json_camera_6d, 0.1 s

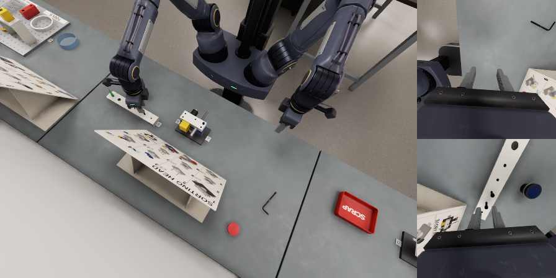R -284 -135 804, -9 39 92, 1 -92 39, 24. L 266 -55 692, -9 39 92, -50 78 -38, 48. Base. Camera 1648, 9 -39 -92
{"right": {"position": [-0.284, -0.135, 0.804], "rotation": [-0.996, -0.040, -0.080, 0.005, -0.921, 0.388], "gripper": 0.024}, "left": {"position": [0.266, -0.055, 0.692], "rotation": [0.861, 0.493, -0.126, -0.501, 0.778, -0.378], "gripper": 0.048}, "base": [0.000, 0.000, 0.000]}

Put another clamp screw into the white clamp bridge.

{"right": {"position": [-0.287, -0.130, 0.817], "rotation": [-0.996, -0.040, -0.079, 0.007, -0.922, 0.387], "gripper": 0.024}, "left": {"position": [0.266, -0.055, 0.692], "rotation": [0.861, 0.493, -0.126, -0.501, 0.778, -0.378], "gripper": 0.047}, "base": [0.000, 0.000, 0.000]}
